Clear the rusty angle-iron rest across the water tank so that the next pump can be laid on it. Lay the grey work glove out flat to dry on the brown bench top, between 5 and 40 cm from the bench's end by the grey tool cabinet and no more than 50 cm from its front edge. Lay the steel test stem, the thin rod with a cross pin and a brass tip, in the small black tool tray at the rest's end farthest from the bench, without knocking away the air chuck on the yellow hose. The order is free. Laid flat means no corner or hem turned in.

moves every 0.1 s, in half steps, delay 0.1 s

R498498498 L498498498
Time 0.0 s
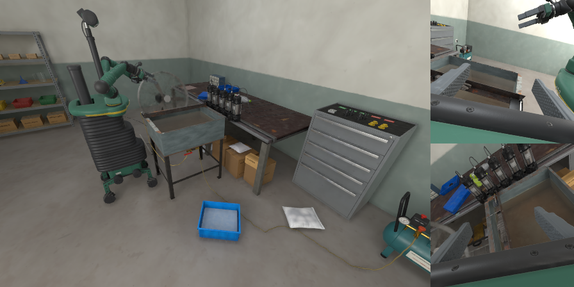C531 R366589674566550556547530417110e308579563 L295615771568507427427502432110e206563775

B500501498
B499503493
L500496498 B499506486
B498510478
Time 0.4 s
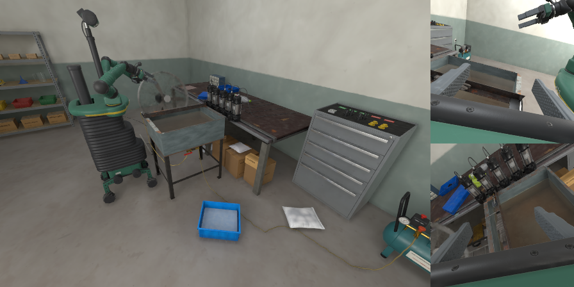C531 R366589672567550555546530416110e306579562 L296615771567507426426502433110e207563776

B498513471
B498516464
B497519457
B496522451
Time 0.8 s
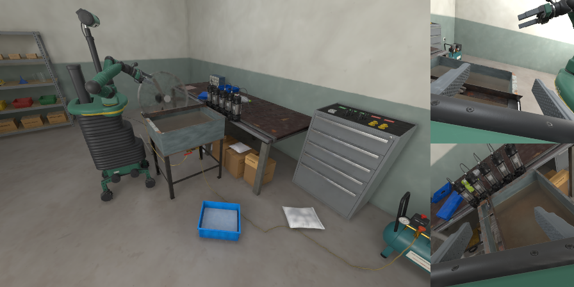C531 R362589664572550548538530412110e294579561 L302615769560507420420502440110e213563782

B496524446
B497527440
B496529435
B496531431
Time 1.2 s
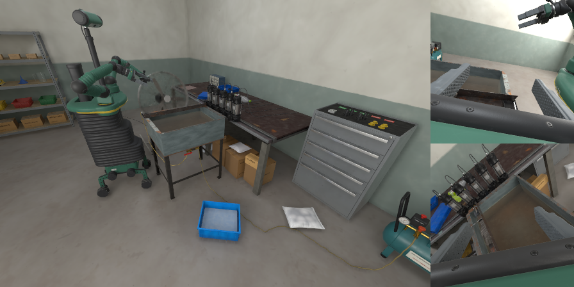C531 R353589652579550535522530407110e269579562 L312615766545507411411502455110e226563794

B496532427
L496498503 B496534424
B496535422
B496536420
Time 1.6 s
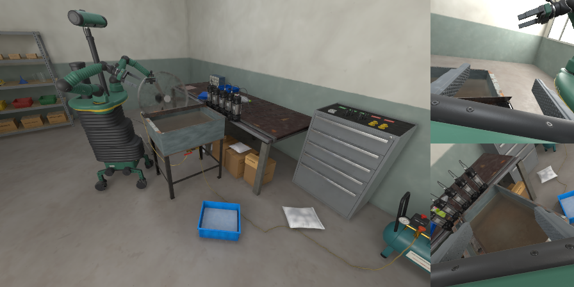C531 R338589639585550516500530405110e237579570 L325615759524507403403502476110e246563805

B495536418
B495536417
R498496500 B496537417
B496537418
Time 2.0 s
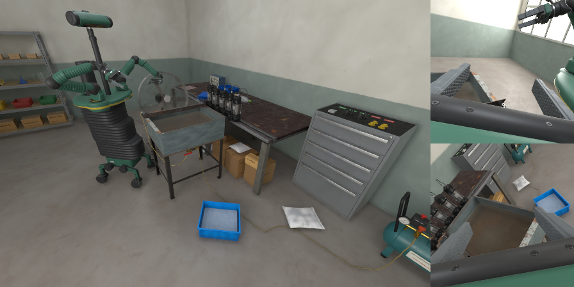C531 R319589629587550494476530408110e204579587 L336615748499507400400502501110e271563813

B496536420
B496535422
B496534424
B496532427
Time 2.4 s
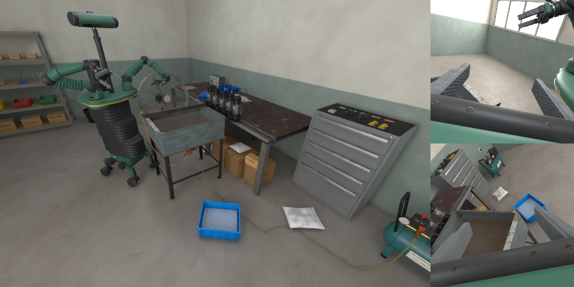C531 R299588624582550473455530416110e177579611 L344615736474507404403502526110e298563814

B496530431
B496528436
B496526441
B497524446
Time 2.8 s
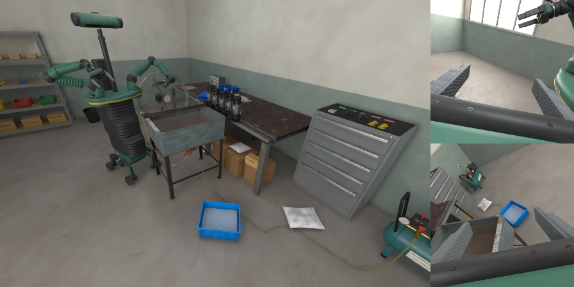C531 R281588623575550457438530427110e159579637 L349615723455507411411502545110e320563809

B497522452
B497519458
B497515465
B498512472
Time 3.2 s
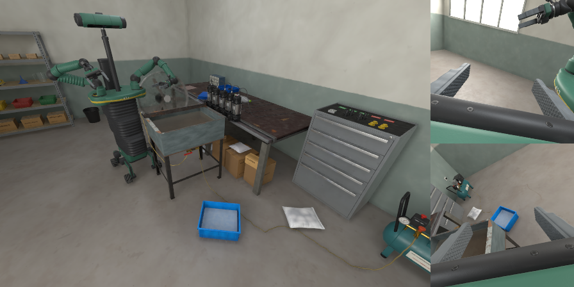C531 R270588625568550446429530437110e149579657 L350615715443507418418502557110e334563803

B499509479
B499506486
B499503493
hold
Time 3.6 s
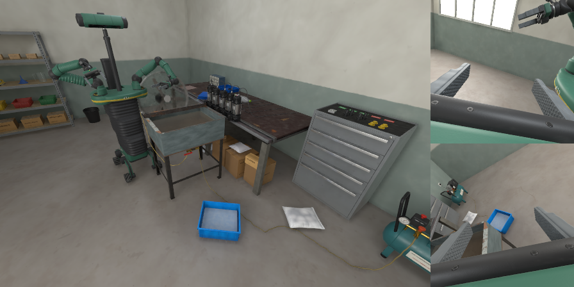C531 R265589626565550443425530441110e146580667 L350615711438507422421502562110e340563799

hold
hold
hold
hold
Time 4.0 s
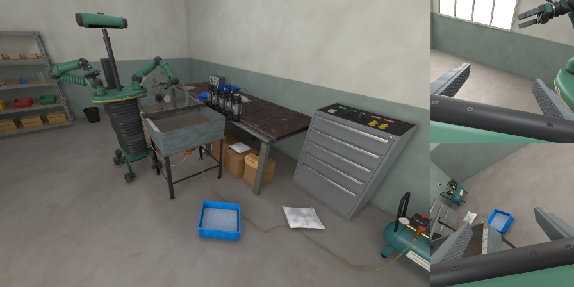C531 R264589626565550443425530441110e146579668 L350615711438507422421502562110e341563799

hold
L500498500
L511502492502494500500
L529510482506486499500
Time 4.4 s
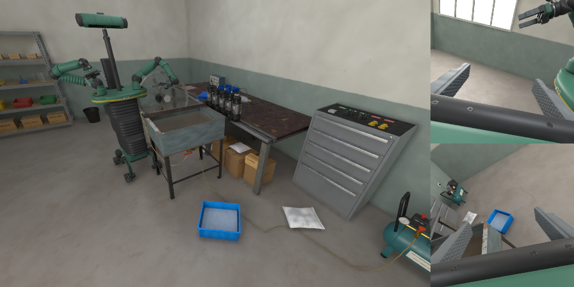C531 R264589626565550443425530441110e146579667 L351615711439507421421502562110e341563799

L549520472510478498500e504504497
L572528463514468499500e506506499
L594534459518460500500e505506497
L618540458523450502500e507506495
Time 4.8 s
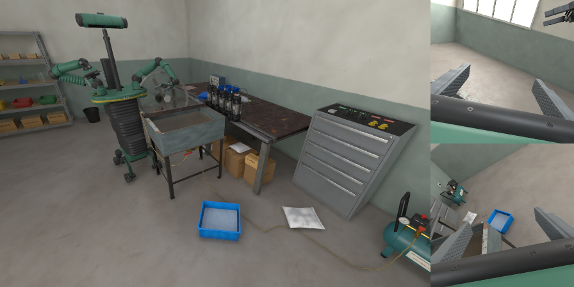C531 R264588626565550443425530441110e146579667 L363621704454514412411498546110e342564799

L640546464523442504500e509508494
L658550476526434507500e509508494
L675554496526426509500e509508492
L685556516525420511500e510510490
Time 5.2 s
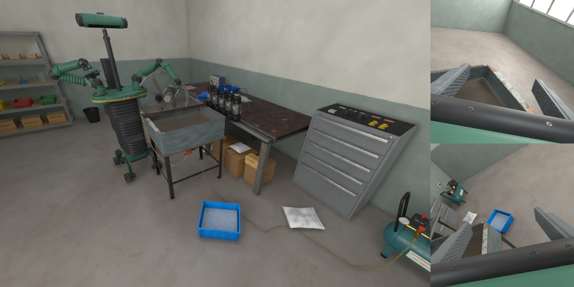C531 R264589626565550443425530441110e146579667 L393631697491529405401489506110e345567797

L688558542525414513500e510510490
L685558569524410518500e511512492
L670556596522408520500e511512492
L650556619520406520500
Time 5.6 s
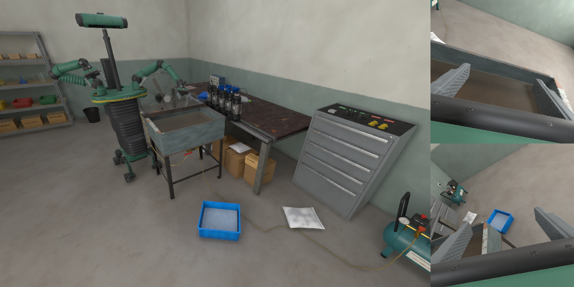C531 R264589626565550443425530441110e146579667 L432644706540547421417482447110e348570794

L625554636518406519500
L596550646516408519500e513518491
L569546651516412519500e512516487
L542538649516416519500e513516485
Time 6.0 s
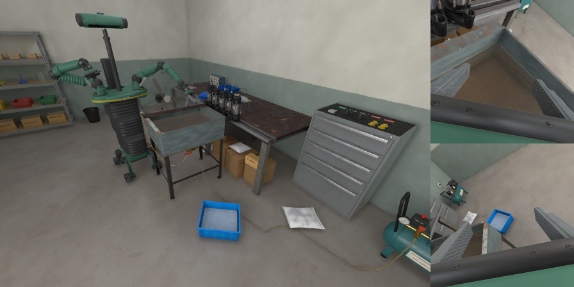C531 R264588626565550443425530441110e146579667 L456656734570562465469482407110e350573792

L514534640514422518500e511516485
L493526626513428516500e511512482
L480520612513436514500e509512484
L470514596511444512500e509510486
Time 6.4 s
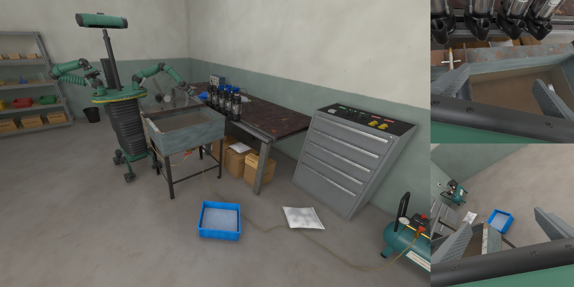C531 R264588626565550443425530441110e146580667 L459663762568572509523490403110e352576789

L468510576510454510500e508510488
L469506559510464508500e506508489
L474502542507472505500e504506491
L482498524505482503500
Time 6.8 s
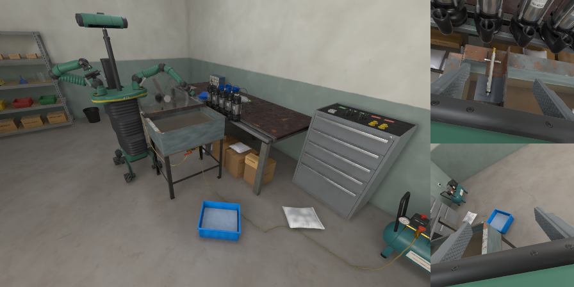C531 R264589626565550443425530441110e146579667 L453666777557575532551498414110e354577787

L490496510
hold
L498496502
hold
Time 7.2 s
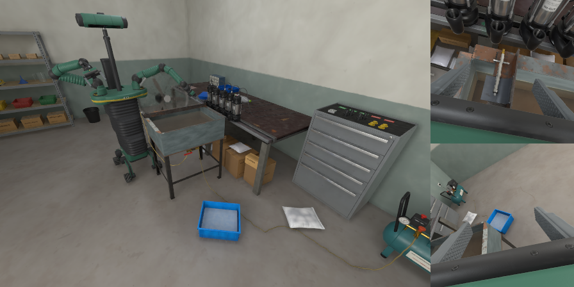C531 R264589626565550443425530441110e146579667 L452666779555575537556500417110e354578786

hold
hold
hold
L496494501
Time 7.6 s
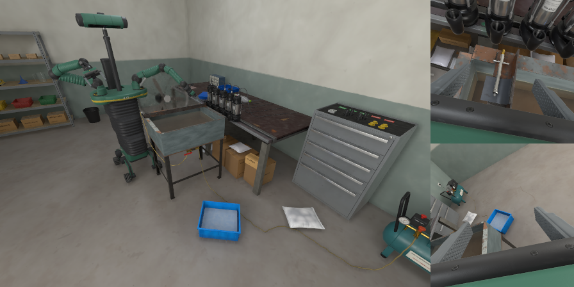C531 R264589626565550443425530441110e146579667 L452666779554575537556500417110e354578786

L494492501
hold
hold
hold
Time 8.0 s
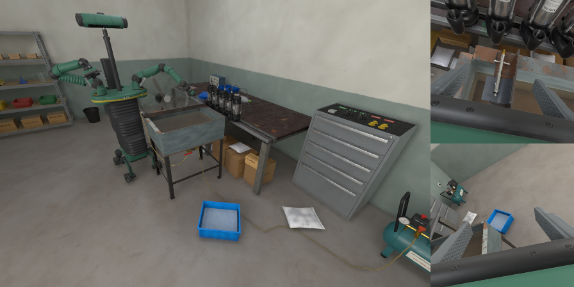C531 R264589626565550443425530441110e146579667 L452666779555575537556500417110e354577787

L500498502500500500460
L503500504500500500460
L505504505500500500460
L507508507500500500460
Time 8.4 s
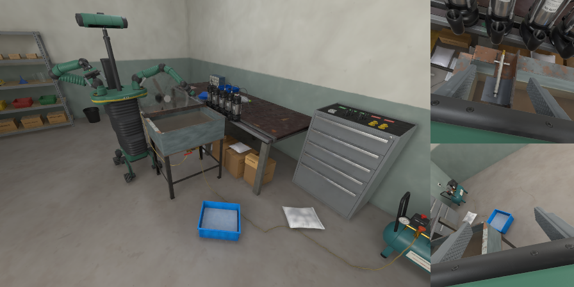C531 R264589626565550443425530441110e146579667 L452666779554575537556500417083e354578786

L508510509500500500460
L508508511500500500462
L510508510
L510508508
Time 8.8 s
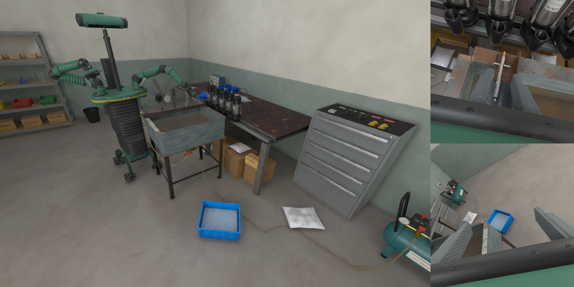C531 R264589626565550443425530441110e146579667 L455669781554576537556501417026e355581786

L510510508
L510514510
L512524510
L515532511500500498500
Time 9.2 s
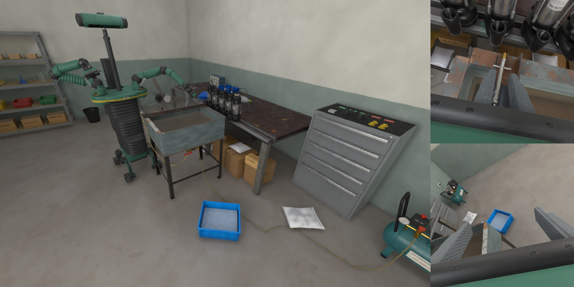C531 R264589626565550443425530441110e146579667 L457673783554576537556501417024e356584786

L513538512
L510538510
L507532507
L505526505
